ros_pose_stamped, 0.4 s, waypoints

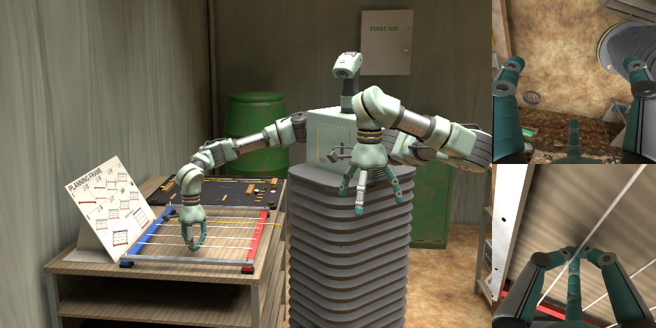R 561 -181 34, 4 9 -99, -67 -74 -10, 0, tips 0 -6 147, 6 4 147, -6 4 147. L 383 417 327, 0 0 -100, 0 -100 0, 142, tips 0 82 147, 71 -41 147, -71 -41 147. Base. Camera 1301 1243 743, -54 -80 -26, -83 56 -2
right_pose: {position: {x: 0.5607, y: -0.1812, z: 0.0345}, orientation: {x: -0.932, y: 0.358, z: -0.004, w: 0.050}}
right_gripper: {position: 0.0000}
right_thumb: {thumb_x: 0.0000, thumb_y: -0.0058, thumb_z: 0.1468}
right_index: {index_x: 0.0060, index_y: 0.0040, index_z: 0.1465}
right_middle: {middle_x: -0.0065, middle_y: 0.0041, middle_z: 0.1465}
left_pose: {position: {x: 0.3831, y: 0.4175, z: 0.3270}, orientation: {x: 1.000, y: 0.000, z: -0.001, w: 0.001}}
left_gripper: {position: 0.1421}
left_thumb: {thumb_x: 0.0000, thumb_y: 0.0820, thumb_z: 0.1466}
left_index: {index_x: 0.0711, index_y: -0.0411, index_z: 0.1465}
left_middle: {middle_x: -0.0711, middle_y: -0.0410, middle_z: 0.1465}
base: {forward: 0.0000, left: 0.0000, turn_left: 0.000}

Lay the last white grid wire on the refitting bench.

right_pose: {position: {x: 0.5599, y: -0.1822, z: 0.0243}, orientation: {x: -0.932, y: 0.358, z: -0.005, w: 0.051}}
right_thumb: {thumb_x: 0.0000, thumb_y: 0.0005, thumb_z: 0.1435}
right_index: {index_x: -0.0011, index_y: -0.0009, index_z: 0.1419}
right_middle: {middle_x: 0.0006, middle_y: -0.0006, middle_z: 0.1424}
left_pose: {position: {x: 0.3831, y: 0.4173, z: 0.3271}, orientation: {x: 1.000, y: 0.000, z: -0.001, w: 0.000}}
base: {forward: 0.0001, left: 0.0000, turn_left: 0.000}
